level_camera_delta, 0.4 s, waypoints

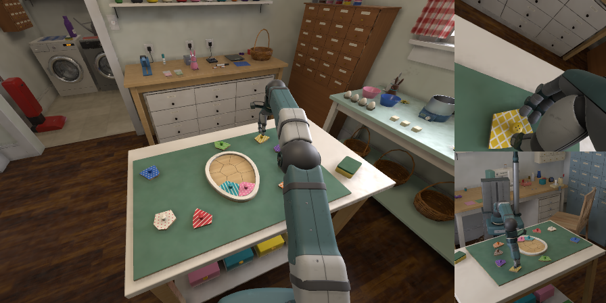R 173 517 744, -1 96 -28, 2 28 96, 24, tips 15 27 124, 24 66 125, 6 66 125. Base. Camera 574, 0 66 75, 100 0 0

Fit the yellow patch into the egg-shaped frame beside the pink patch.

R499506500501500500495t500505500i500497500m500496500 B500500500
